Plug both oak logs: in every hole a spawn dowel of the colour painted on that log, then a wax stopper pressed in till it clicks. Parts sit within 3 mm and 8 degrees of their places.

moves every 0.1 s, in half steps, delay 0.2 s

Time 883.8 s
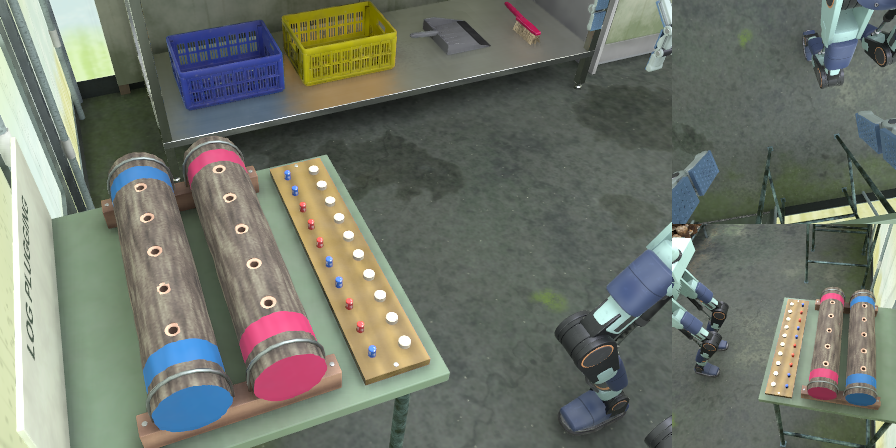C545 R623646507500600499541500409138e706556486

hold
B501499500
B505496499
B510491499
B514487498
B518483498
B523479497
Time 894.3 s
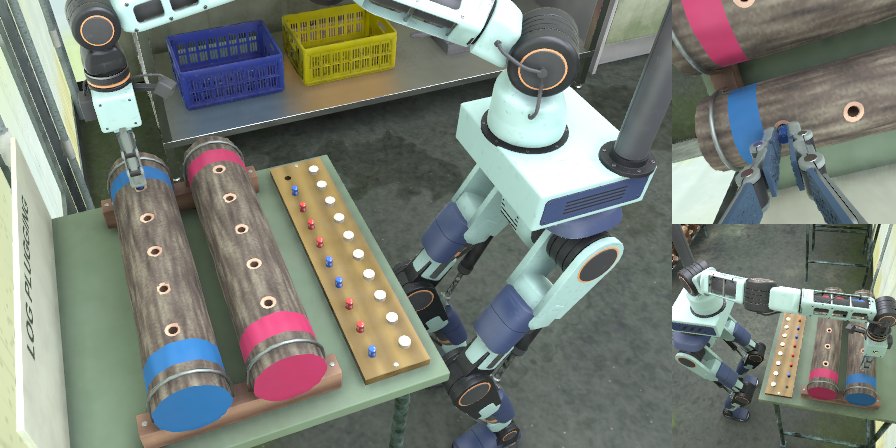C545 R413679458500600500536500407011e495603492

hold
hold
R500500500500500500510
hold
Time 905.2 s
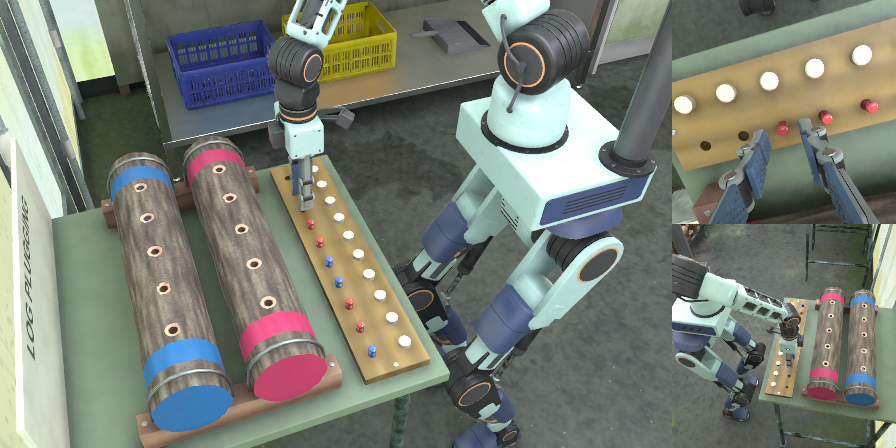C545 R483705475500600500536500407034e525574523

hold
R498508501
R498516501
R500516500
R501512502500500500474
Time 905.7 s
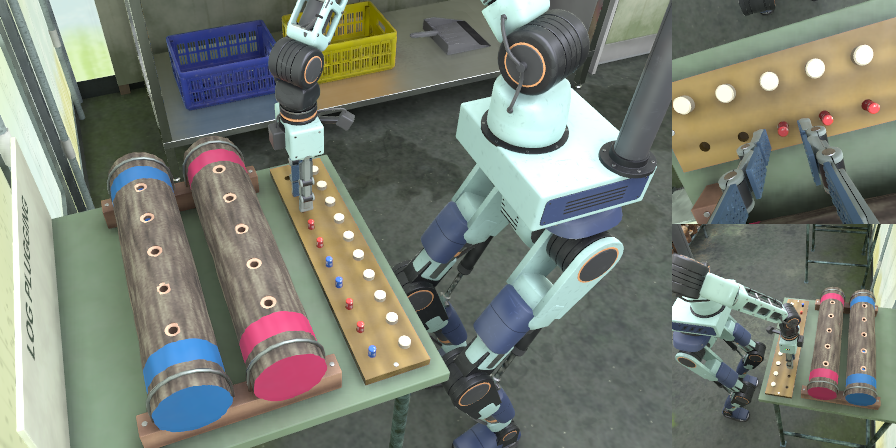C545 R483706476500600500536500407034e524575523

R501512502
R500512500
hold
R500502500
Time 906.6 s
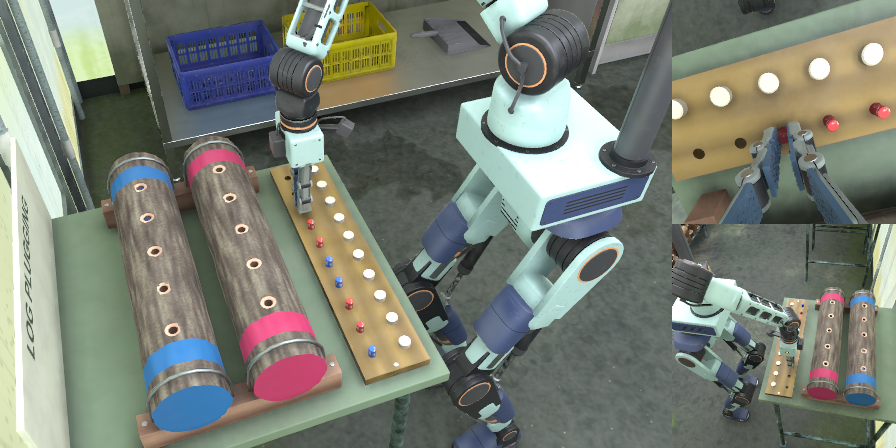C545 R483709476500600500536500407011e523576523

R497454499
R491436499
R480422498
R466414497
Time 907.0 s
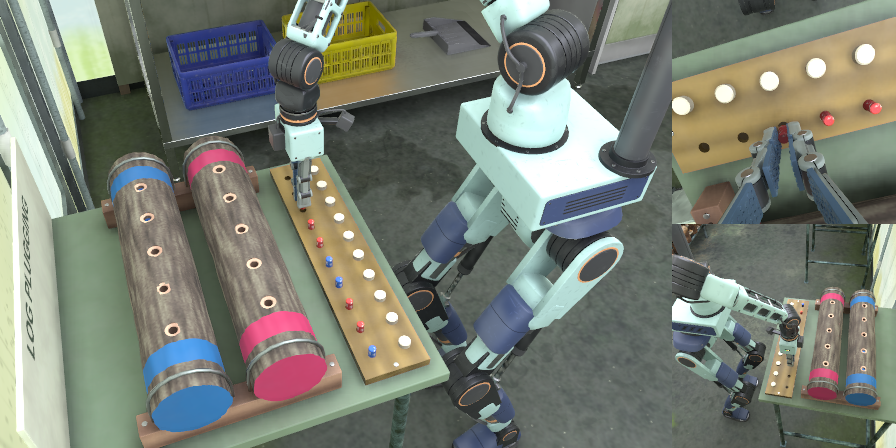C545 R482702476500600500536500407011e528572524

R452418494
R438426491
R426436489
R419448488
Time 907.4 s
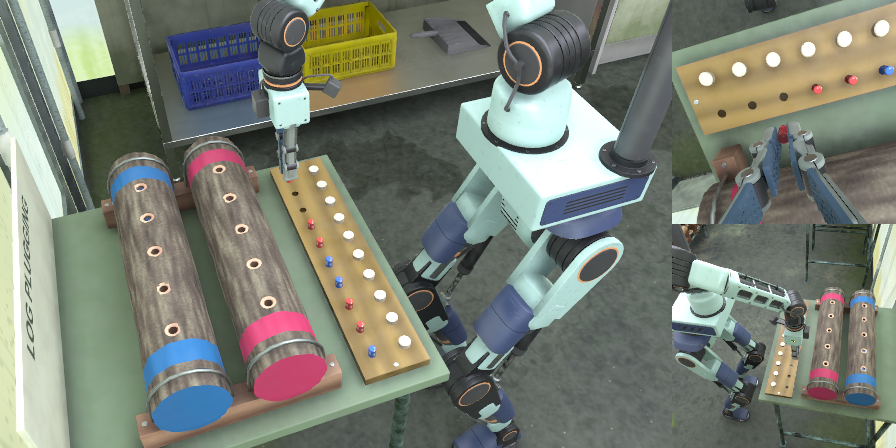C545 R474684475500600500536500407011e531568523

R415460488
R416472489
R430490492
R448508494
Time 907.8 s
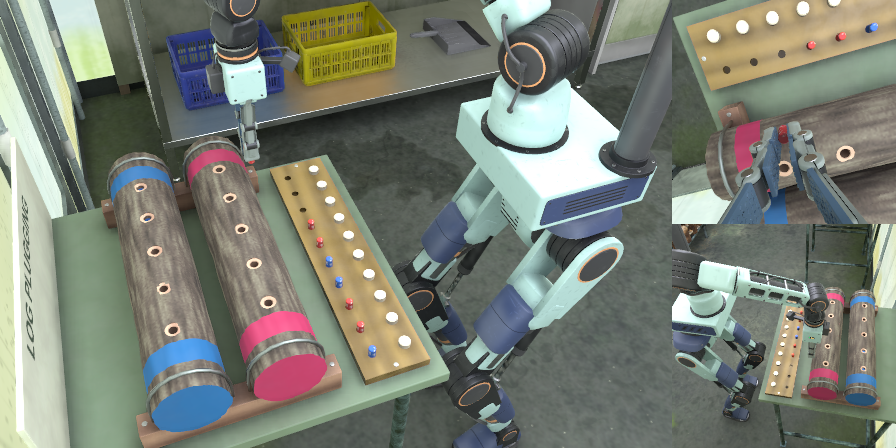C545 R456673472501600500536499407011e522574519

R468518496
R487518499
R498510501
hold
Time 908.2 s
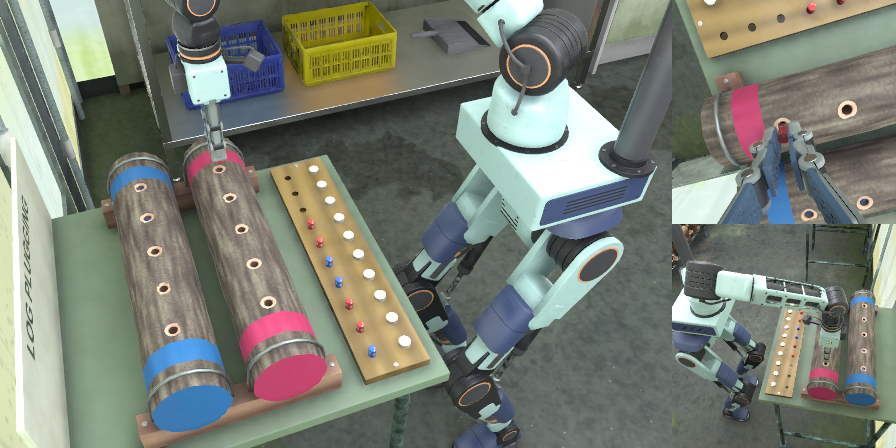C545 R446675471501600500536500407011e516579517

hold
hold
R498504501
R498510501
R500514500
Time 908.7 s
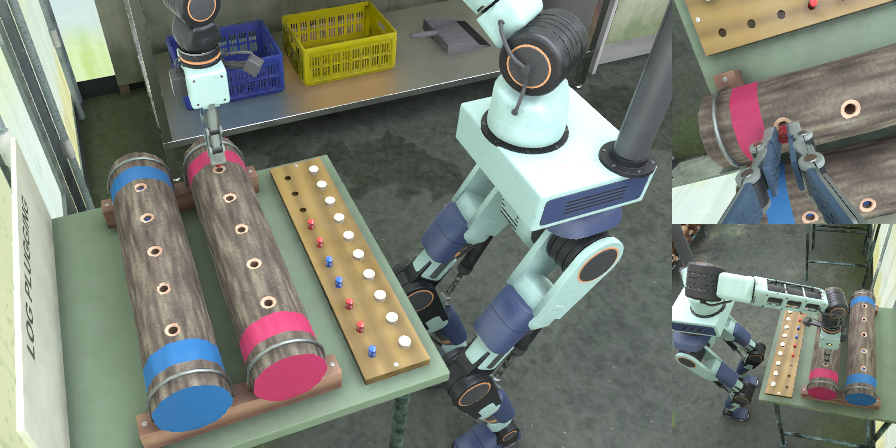C545 R446676471500600500536500407011e516579517

R500516500
R500518500
R500518500
R500518500
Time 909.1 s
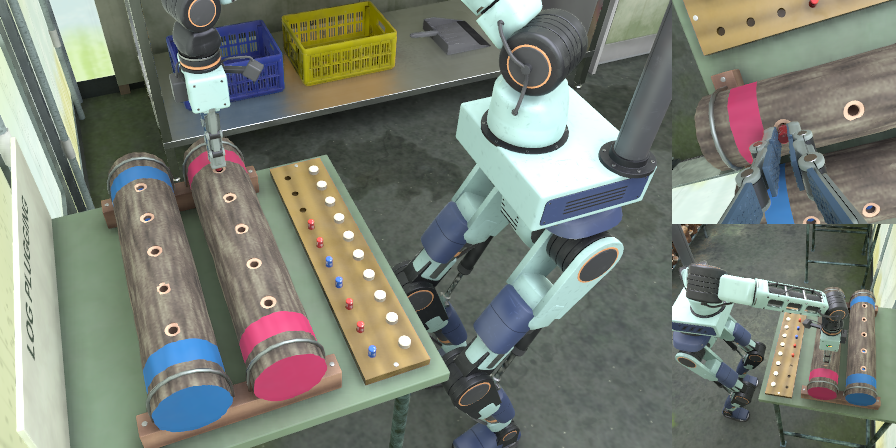C545 R446679471500600500536500407011e515580517

hold
hold
R500500500500500500510
hold
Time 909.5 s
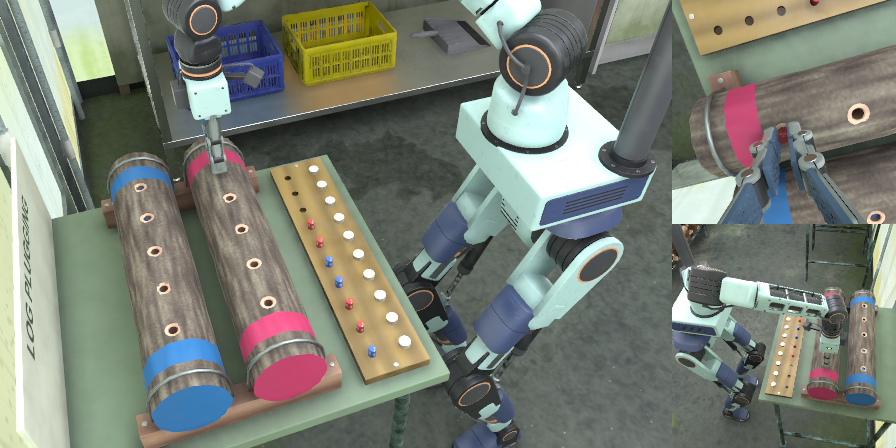C545 R446681471500600500536500407011e515581518

hold
hold
R500498500500500500513
R502486499
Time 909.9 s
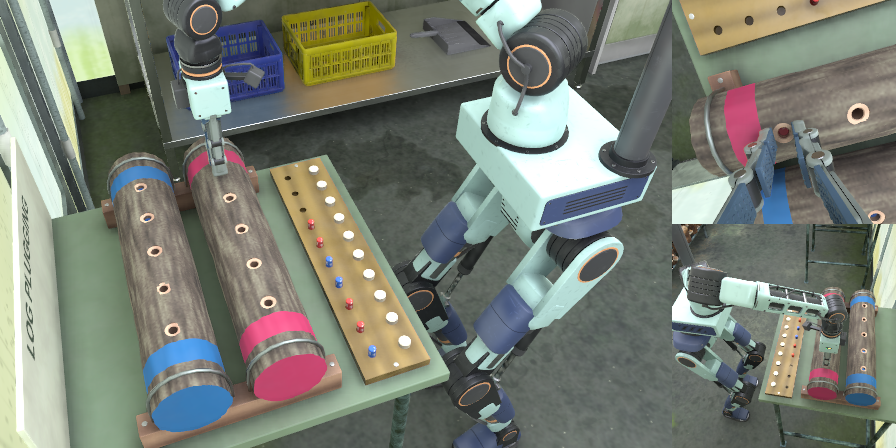C545 R446681471500600500536500407021e515581518

R510476498
R539476495
R569488489e542454502
R589506485e546454502
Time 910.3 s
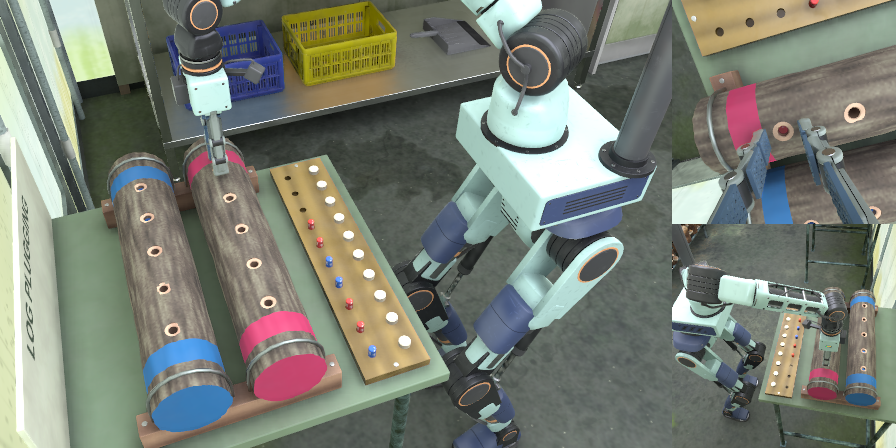C545 R448678471500600500536500407034e518578518

R600526480
R599542483
R593552483
R583564487
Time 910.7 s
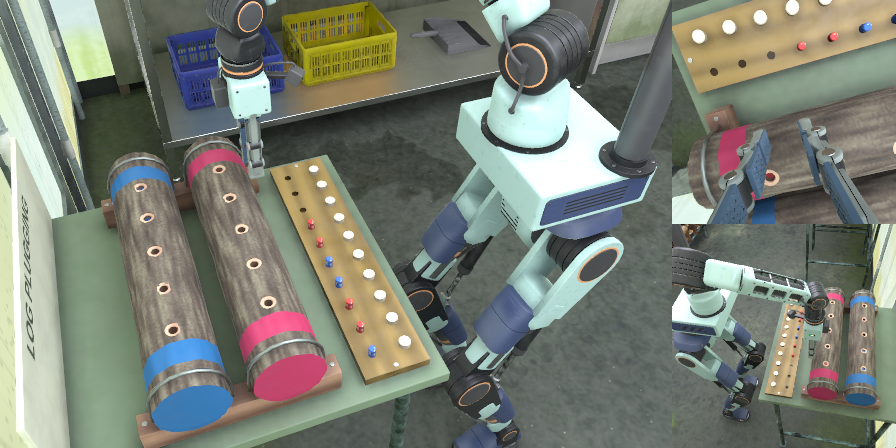C545 R468681467499600500536500407034e528569519

R571574488
R548574491
R526564494
R510548498
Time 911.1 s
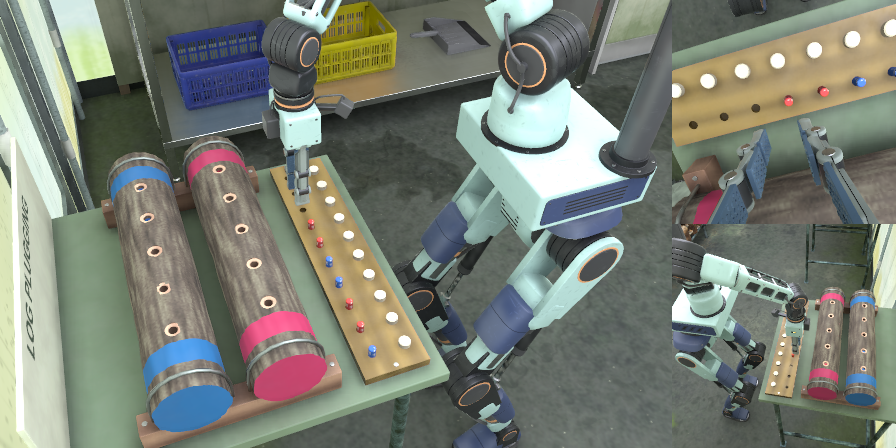C545 R485695465500600500536500407034e526569517

R504530498
R500514500
hold
hold
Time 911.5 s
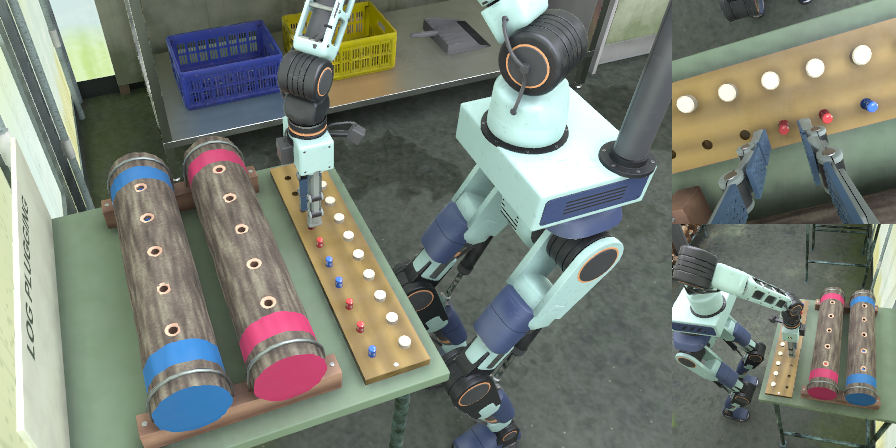C545 R487705464500600500536500407034e522572516

hold
R500508500
R500516500
R500518500
R498514501500500500474
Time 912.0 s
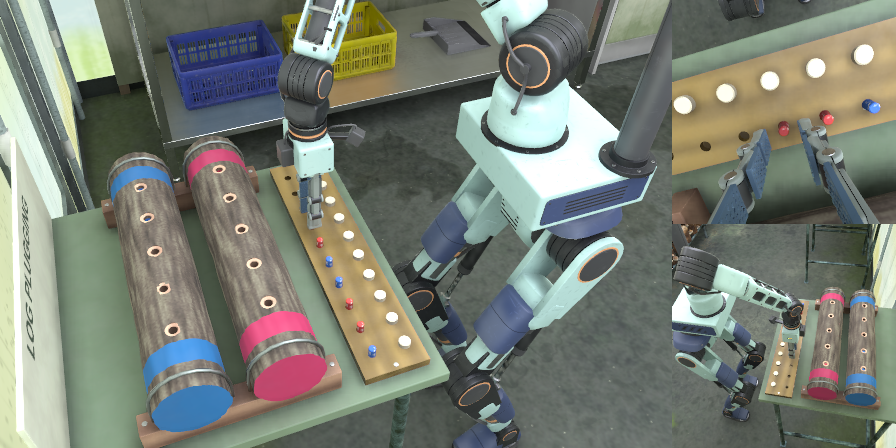C545 R487706464500600500536500407034e521573516

R500512500
R500510500
R500506500
hold
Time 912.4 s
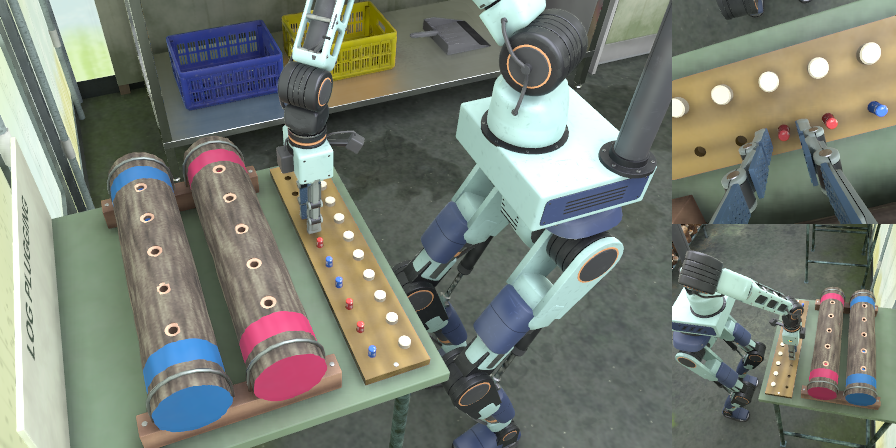C545 R487709464500600500536500407019e519575516

hold
hold
R500502500500500500497
R500502500500500500497
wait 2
R500488500
R498470501
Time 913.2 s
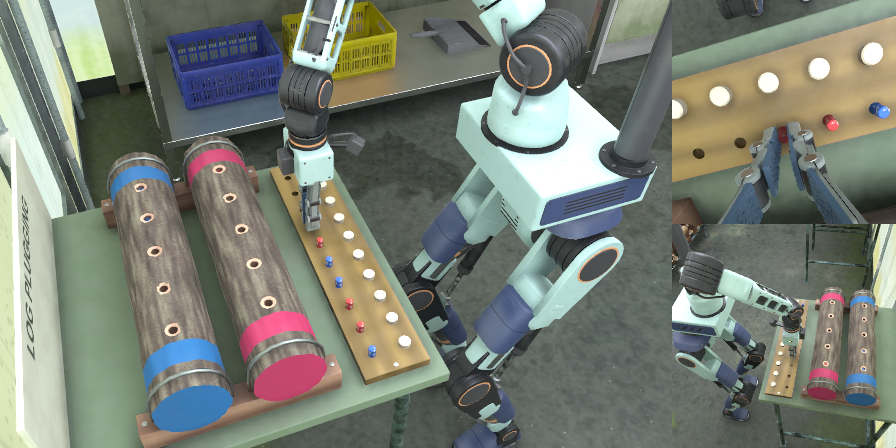C545 R487709464500600500536500407011e519575515

R496442500
R490420496
R472406490
R455406484
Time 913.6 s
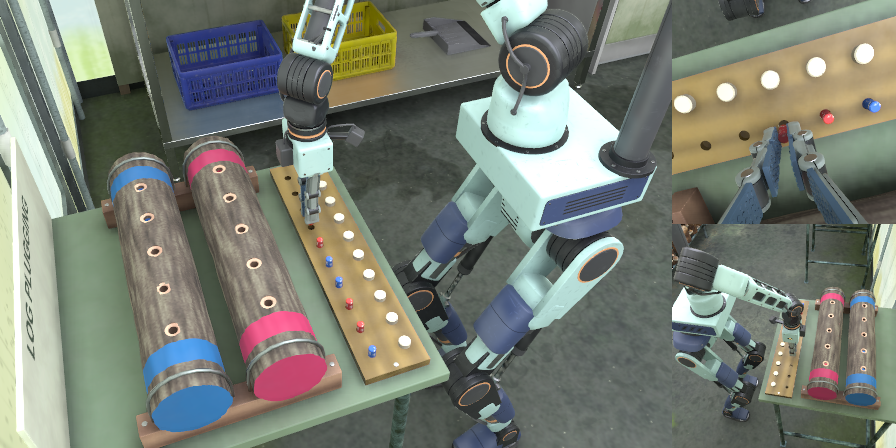C545 R486700464500600500535500407011e526569517

R437414478
R424424473
R413440469
R409456468
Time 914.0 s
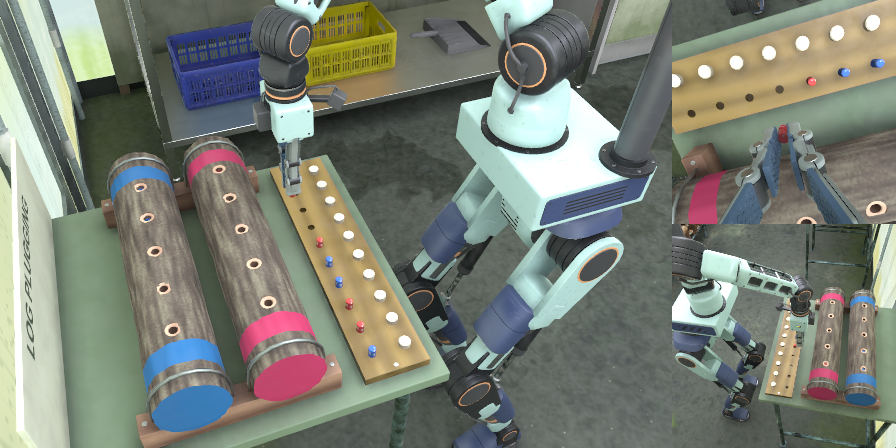C545 R475681460500600500535500407011e527567516

R419478471
R434498477
R460514486
R482520494
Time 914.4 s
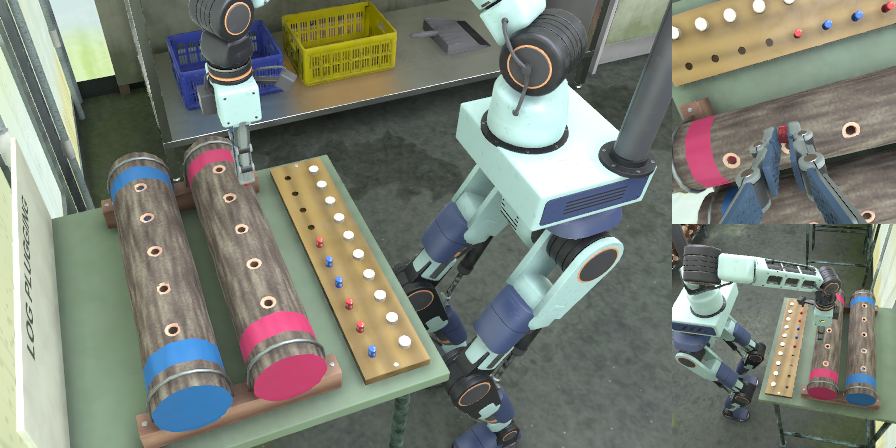C545 R457673454501600500536499407011e517574510

R495514498
hold
hold
hold
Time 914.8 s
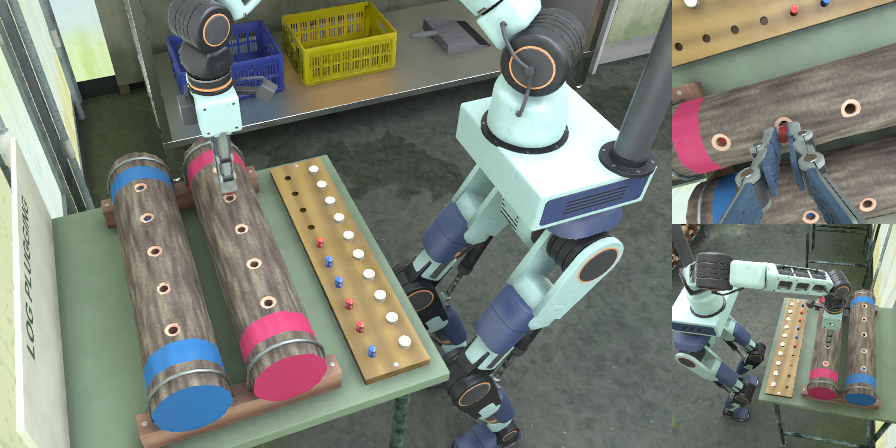C545 R453676453500600500536500407011e514576509

R500504500
R500510500
R500514500
R500516500
R500518500
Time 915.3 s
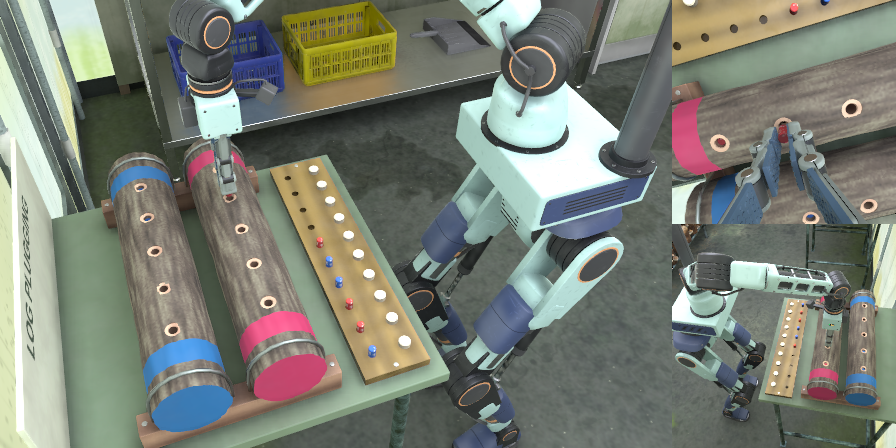C545 R453677453500600500536500407011e514577509

R500518500
R500512500e500498494
Re502496495
hold
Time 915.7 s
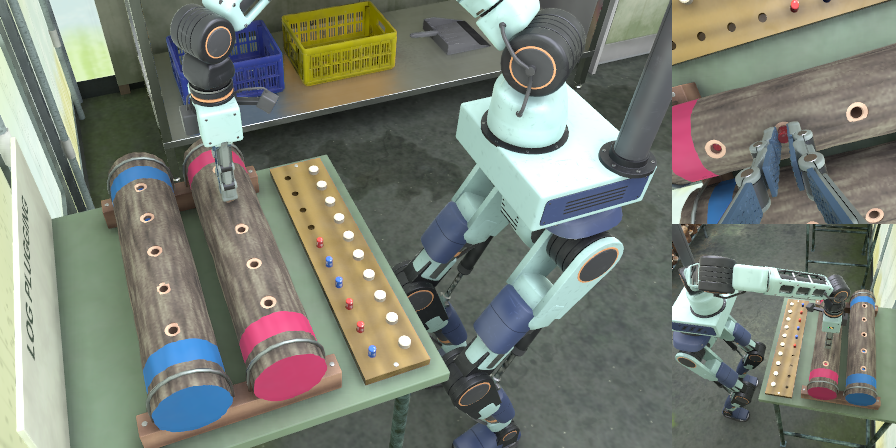C545 R453681453500600500536500407011e513578509

hold
R500500500500500500510
hold
hold
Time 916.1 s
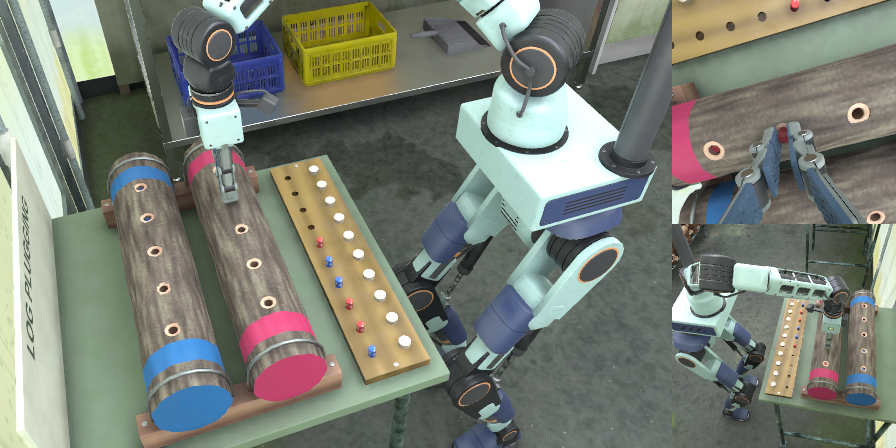C545 R453681453500600500536500407011e513578509

hold
R501498502500500500513
R503488501
R509476501
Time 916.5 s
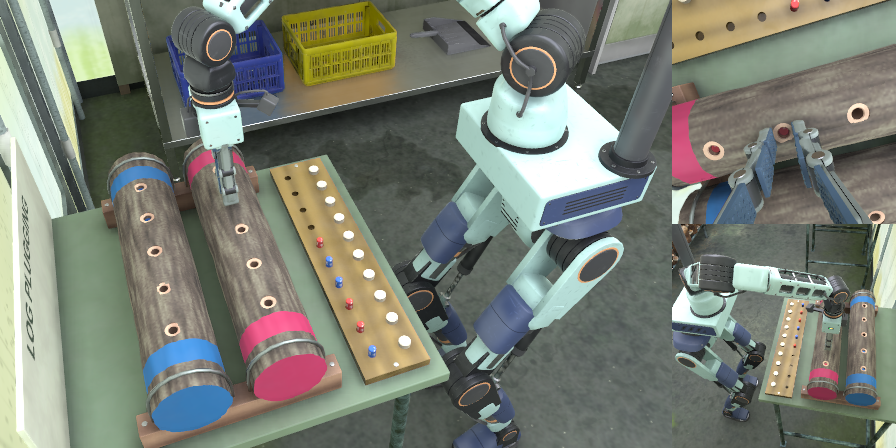C545 R453681453500600500536500407022e513578509

R534476499
R565486499
R586508499
R595528500
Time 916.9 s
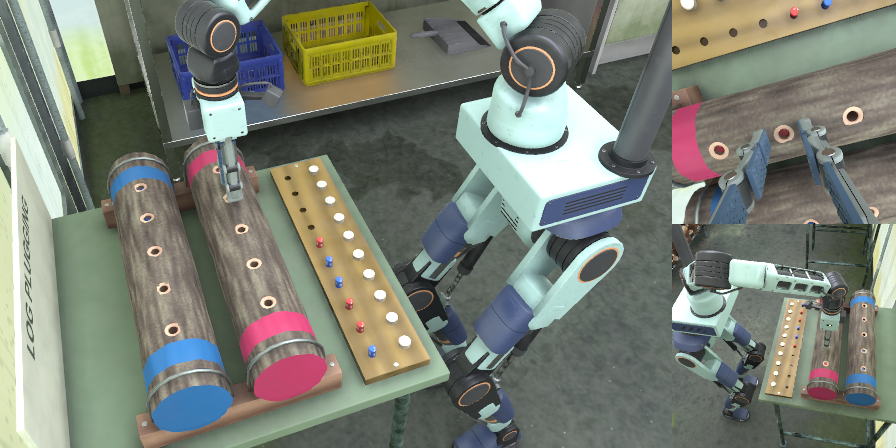C545 R459677453500600500536500407034e519572510

R595544500
R589554500
R580566499
R565574499
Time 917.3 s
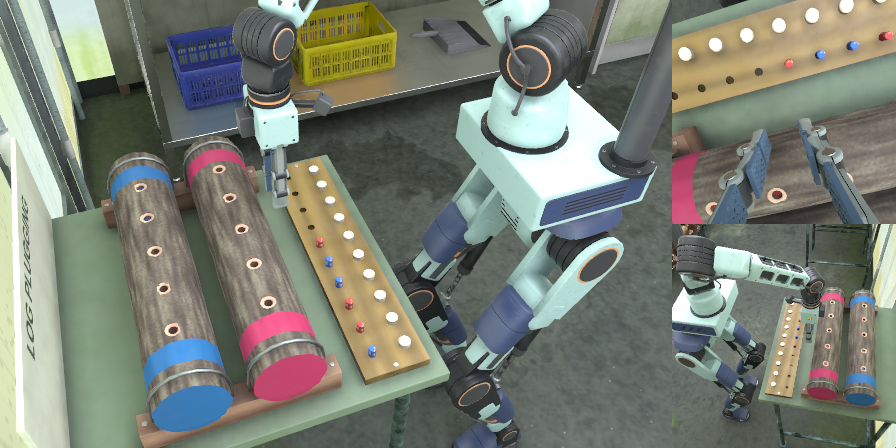C545 R479684453499600500536500407034e526566511

R541572500
R522564500
R509546501
R504528500
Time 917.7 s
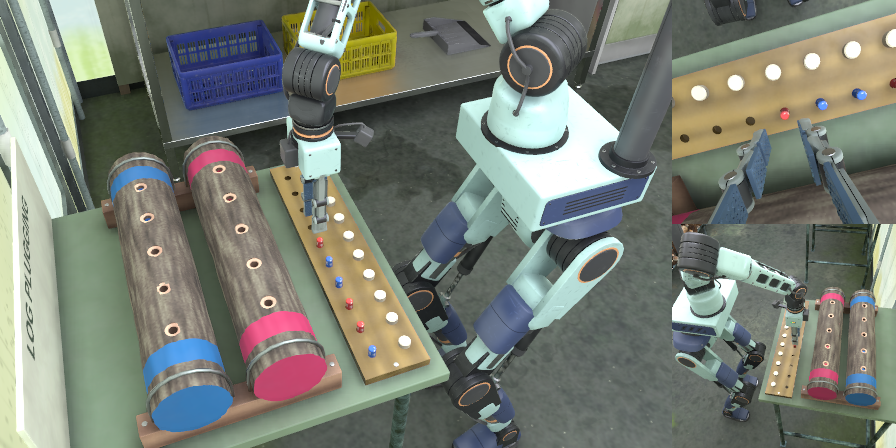C545 R491699453500600500536500407034e521569509

R500512500
hold
R498500501
R500500500
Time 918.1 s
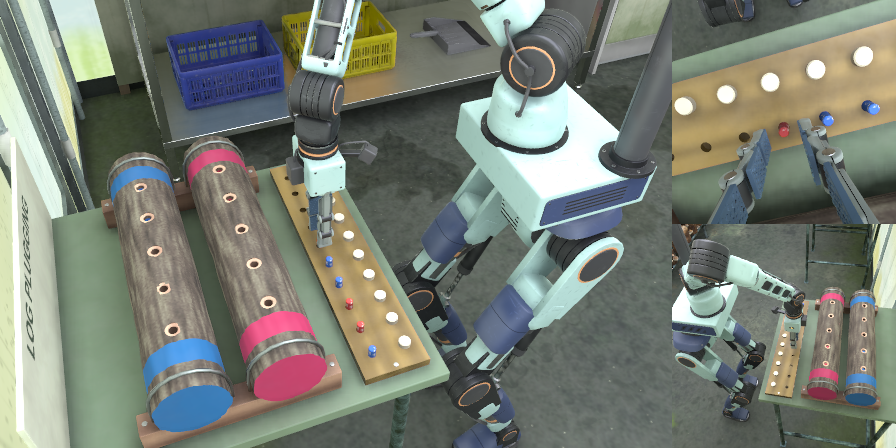C545 R492705453500600500536500407034e519571508

R500502500
R500508500
R500516500
R500518500
R500514500500500500474
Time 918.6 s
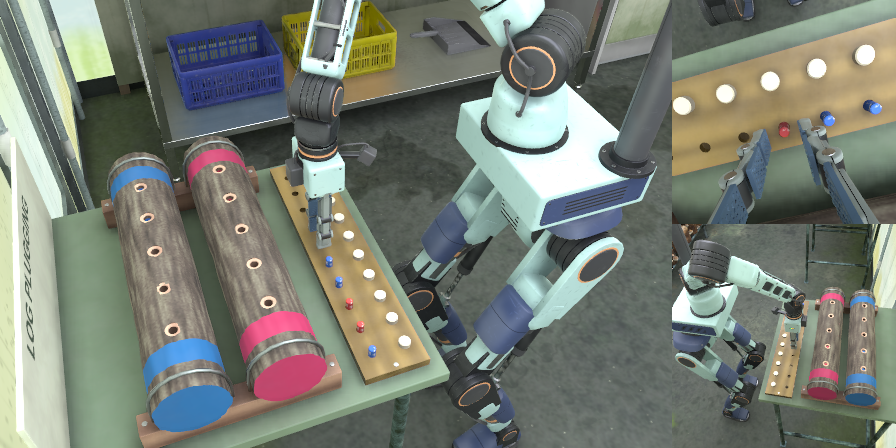C545 R492706453500600500535500407034e518572508

R500510500
R500510500
R500508500
hold
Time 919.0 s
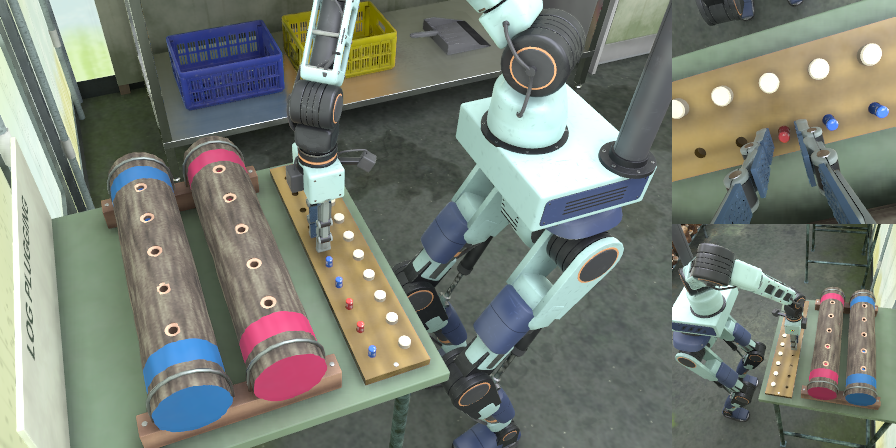C545 R492709453500600500535500406015e516574507

hold
hold
R500502500500498500497
R500502500500498500497
R500502500500500500497
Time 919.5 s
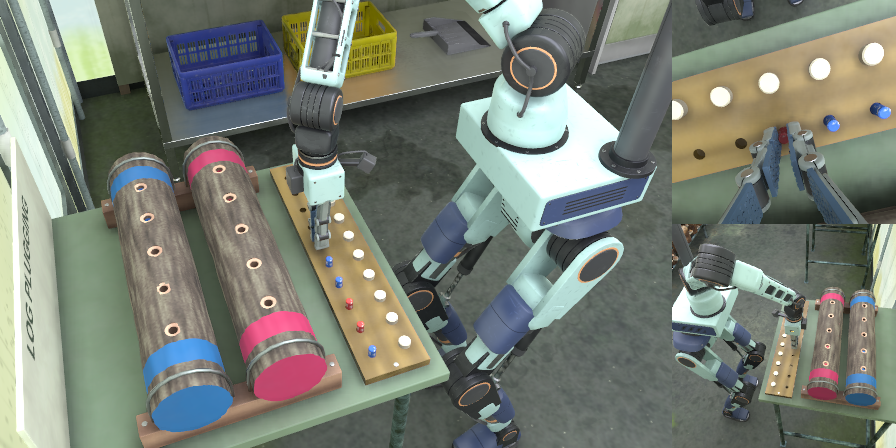C545 R492709453500600500535500407011e516574507

R500502500500500500497
R500494500500500500497
R500480500500500500497
R497456497e526472500
R493430494e539462505
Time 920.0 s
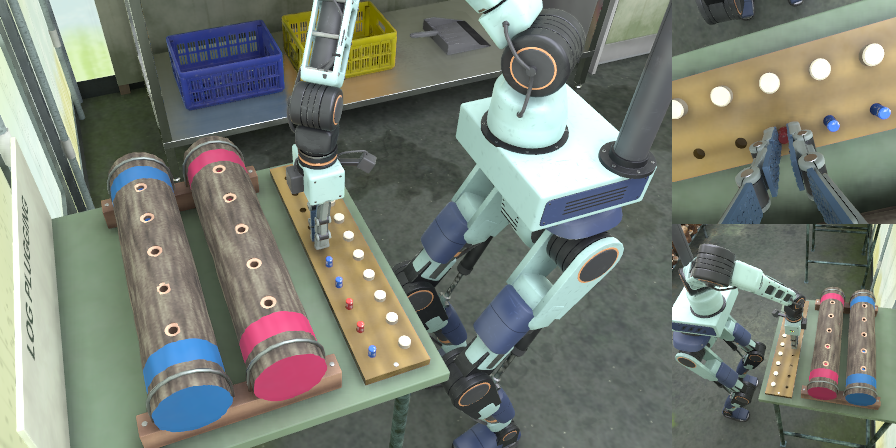C545 R492708453500600500536500407011e517573507

R482412488
R466406481
R449408471
R436418460
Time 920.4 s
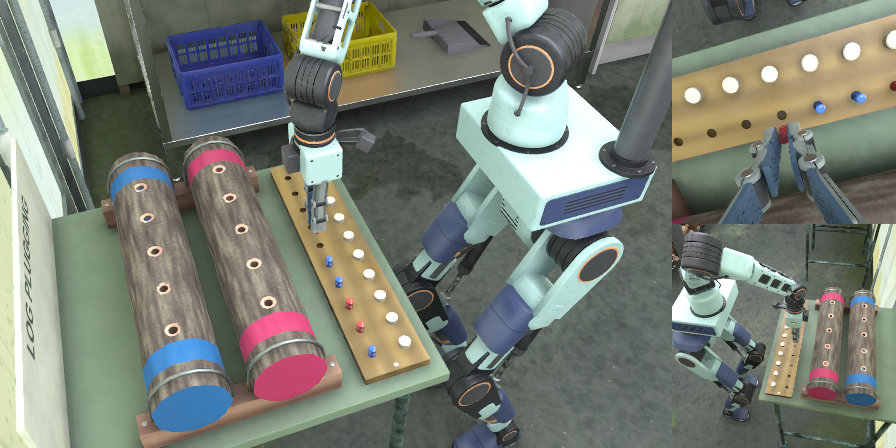C545 R489692451500600500536500407011e525565509

R424432453
R417446450
R420468453
R429490460
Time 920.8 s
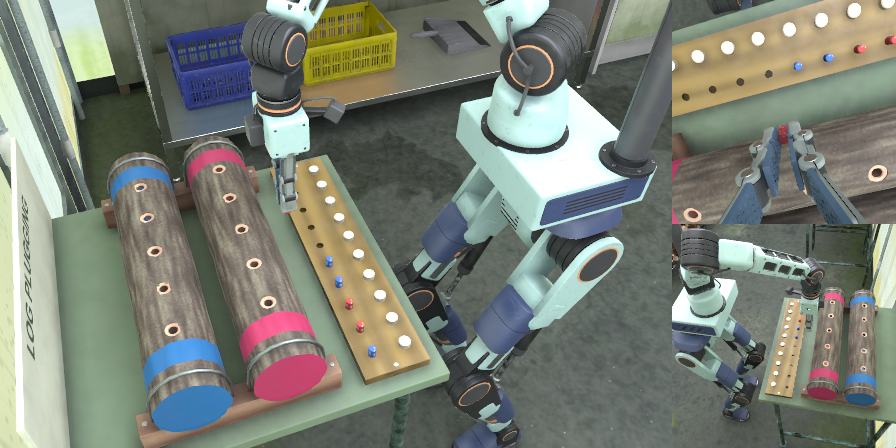C545 R474676442501600500536500407011e521568505

R451508470
R474518485
R491518495
hold
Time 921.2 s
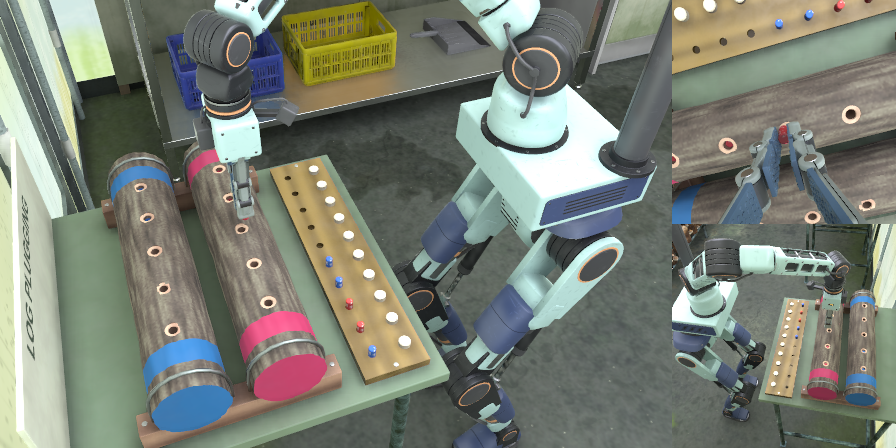C545 R461674434501600500536500407011e512574499

R500502500
hold
hold
R500504500
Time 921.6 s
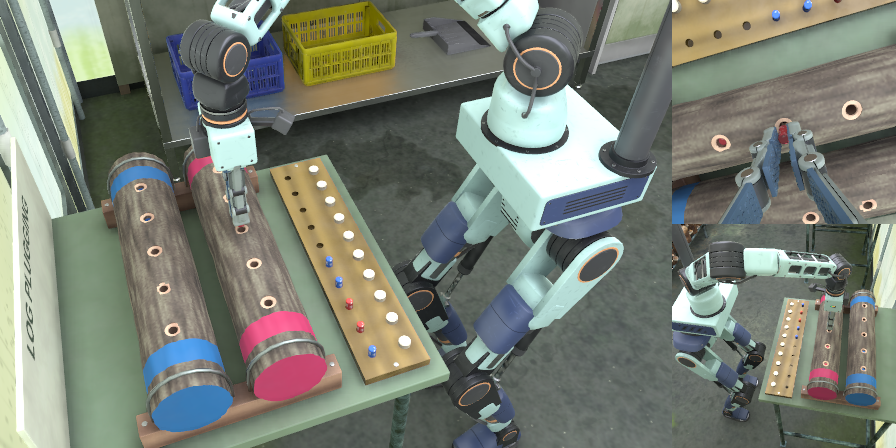C545 R461676434500600500536500407011e512575499

R500510500
R500514500
R500516500
R500518500
R500518500
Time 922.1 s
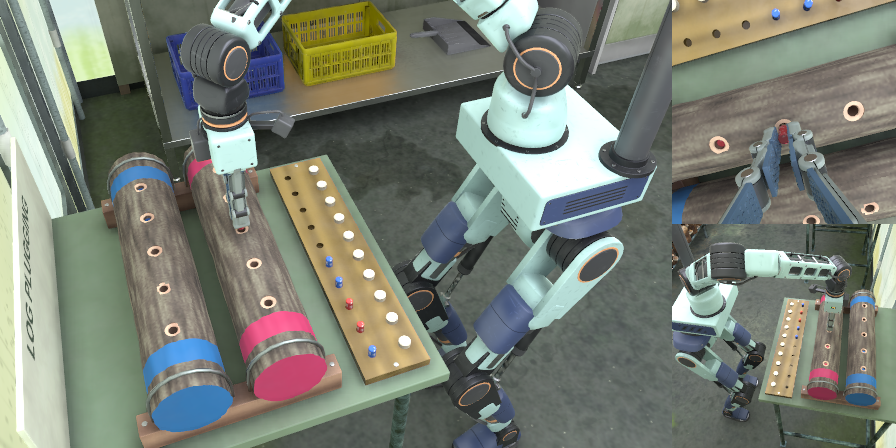C545 R461678434500600500536500407011e511576499

R500512500
hold
hold
hold
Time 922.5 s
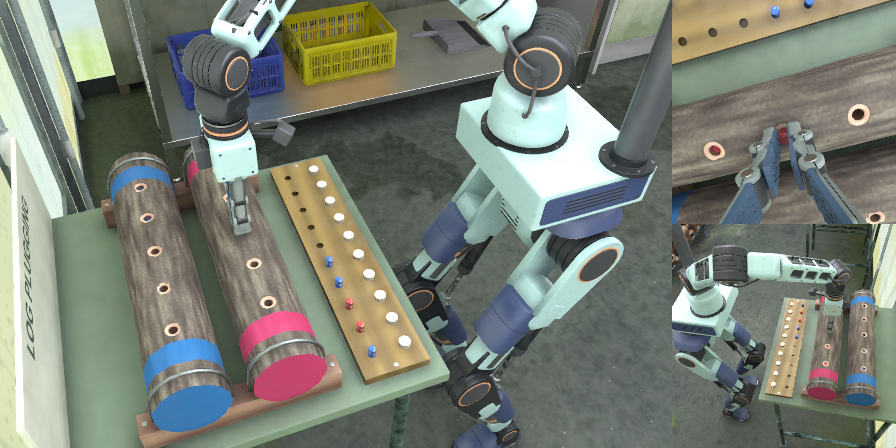C545 R461681434500600500536500407011e510577499

R500498500500500500510
hold
hold
hold
